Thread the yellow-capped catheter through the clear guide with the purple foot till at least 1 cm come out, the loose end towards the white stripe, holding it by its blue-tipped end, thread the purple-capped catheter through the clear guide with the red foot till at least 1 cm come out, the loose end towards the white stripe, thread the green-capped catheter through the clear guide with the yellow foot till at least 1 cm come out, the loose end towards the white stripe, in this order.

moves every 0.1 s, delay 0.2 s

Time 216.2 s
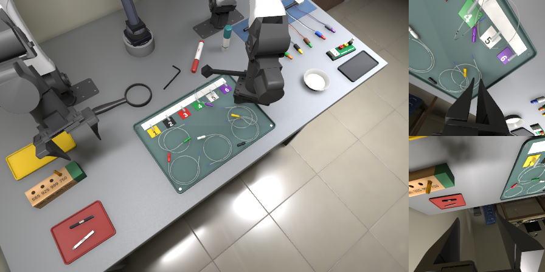C566 R439647303539583460575497567075 L532664353510599500522498598012

L500506502499481497500
L500507501500487498500
L500507501500492499500
L500505501500495499500
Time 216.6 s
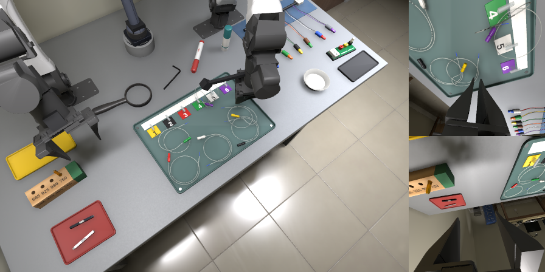C566 R439647303539583460575497567075 L533667354514599502490499599012

hold
hold
hold
hold
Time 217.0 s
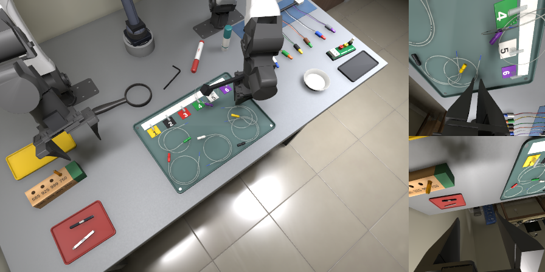C566 R439647303539583460575497567075 L533668354515599503484499599012

L503505500500498499503
L505511501500497499500
L505513501500497499495
L506512500500497499500
L505509500
